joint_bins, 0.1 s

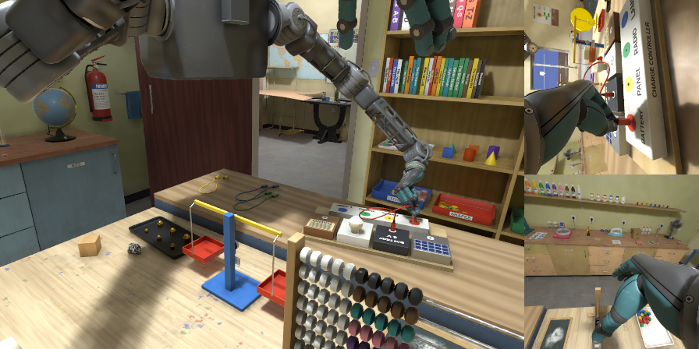R joints 59 46 -36 105 -123 82 -120, 617 -205 565, 10 44 -89, 98 -19 2, 96, tips 15 -12 123, 21 106 124, 4 106 125, -13 107 122. L joints 17 60 -53 53 -31 64 -3, 428 477 85, 64 -25 -72, 36 93 0, 0, tips 13 -43 124, 16 -54 126, 7 -45 63, -10 -42 56. Torso joints 571. Base. Camera 801 -549 539, -69 64 -33, 68 74 2

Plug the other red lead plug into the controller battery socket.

128 128 128 128 128 128 128 255 128 128 128 128 128 128 128 128 128 128 128 128 129 127 128 126 127 129 128 0 128 128 128 128 128 128 128 128 128 128 128 128 128 128 128 128
